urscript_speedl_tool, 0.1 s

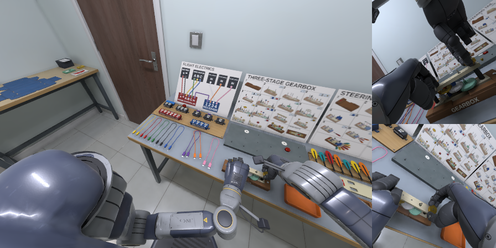R 322 492 214, 0 100 0, 48 0 88, 15, tips 15 31 124, 24 59 124, 6 64 126, -10 41 58, -21 41 53. L 232 502 254, 35 63 69, -28 77 -57, 0, tips 21 -44 80, 18 -47 124, 6 -43 74, -10 -40 66, -22 -38 60. Base. Camera 573, 0 70 71, 100 0 0

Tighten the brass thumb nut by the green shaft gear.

speedl(in_tool([0.000, 0.000, 0.000, 0.00, 0.00, 0.00]), a=5) # right
rq_move(253) # right
set_thumb([0.000, 0.000, 0.000]) # right
set_index([0.000, 0.000, 0.000]) # right
set_middle([0.000, 0.000, 0.000]) # right
set_ring([-0.010, 0.007, -0.014]) # right
set_little([0.000, 0.000, 0.000]) # right
speedl(in_tool([0.000, 0.000, 0.000, 0.00, 0.00, 0.00]), a=5) # left
rq_move(255) # left
set_thumb([0.000, 0.000, 0.000]) # left
set_index([0.000, 0.000, 0.000]) # left
set_middle([0.000, 0.000, 0.000]) # left
set_ring([0.000, 0.000, 0.000]) # left
set_little([0.000, 0.000, 0.000]) # left
set_base([0.000, 0.000, 0.00])
